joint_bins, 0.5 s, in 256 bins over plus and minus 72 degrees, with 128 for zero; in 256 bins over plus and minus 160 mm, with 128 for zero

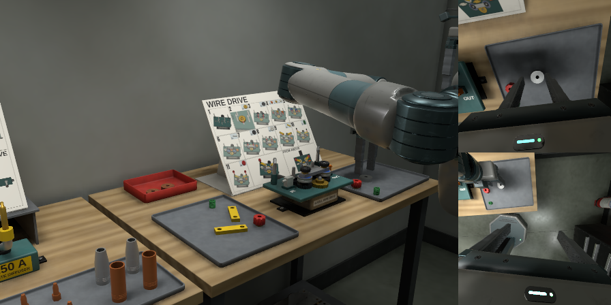R joints 124 63 -88 119 -60 110 -119, 434 -351 320, 0 0 -100, 0 -100 0, 128. L joints 94 -1 -98 83 -85 83 -84, 570 -131 46, -1 1 -100, 22 -98 -1, 56. Torso joints 629. Base. Camera -433 881 499, 85 -44 -29, -46 -89 1

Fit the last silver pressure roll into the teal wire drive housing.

128 128 128 128 128 128 128 255 127 127 128 127 127 128 128 112 128 128 128 128
